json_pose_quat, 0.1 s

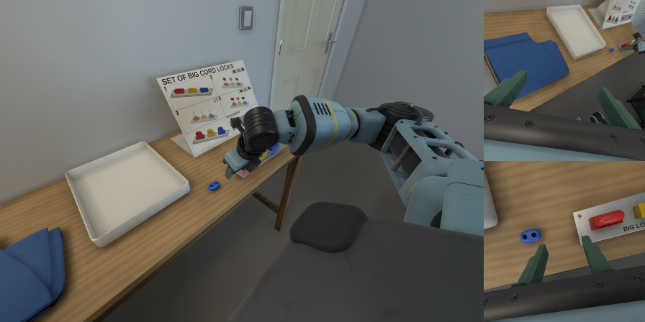R 501 -342 840, 43 -4 -90, -6 -100 2, 53. L 455 322 1090, 48 -59 -65, -65 -74 19, 110. Base. Head -46 40. Camera 202 -61 1224, 53 -55 -64, -72 -70 0
{"right": {"position": [0.501, -0.342, 0.840], "rotation": [0.016, 0.975, -0.025, 0.222], "gripper": 0.053}, "left": {"position": [0.455, 0.322, 1.090], "rotation": [0.227, 0.862, -0.283, 0.354], "gripper": 0.110}, "base": [0.000, 0.000, 0.000], "head": [-0.798, 0.701]}

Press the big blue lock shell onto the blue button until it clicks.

{"right": {"position": [0.522, -0.319, 0.836], "rotation": [0.010, 0.995, -0.034, 0.091]}}
